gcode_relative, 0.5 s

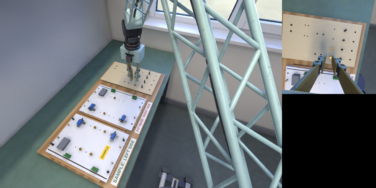R 658 538 96, -2 0 -100, 0 -100 0, 26. Camera 51 239 750, 59 24 -78, 38 -93 0

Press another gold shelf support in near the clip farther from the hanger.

G91 G1 X38.7 Y-8.3 Z-18.4
